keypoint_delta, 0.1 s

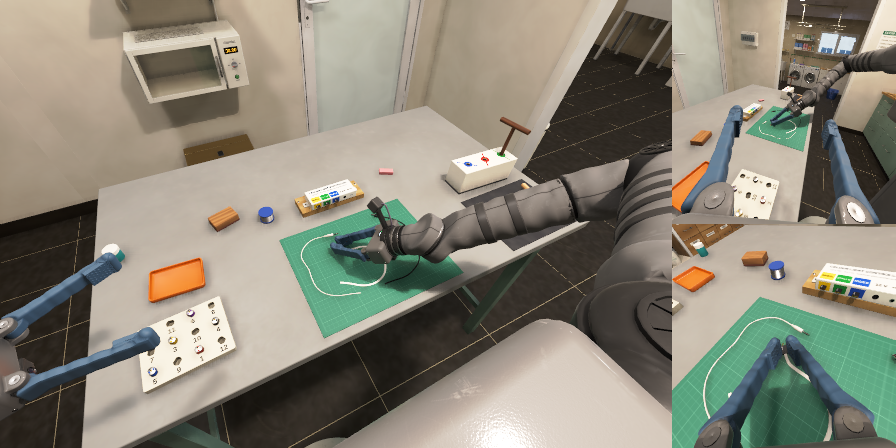R 7 605 478, -73 57 38, 47 0 88, 8. L -267 351 190, 74 7 67, 67 3 -74, 124. Camera 623, 0 74 67, 100 0 0

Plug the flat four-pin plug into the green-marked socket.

R495506496511500524524500527 L500500501
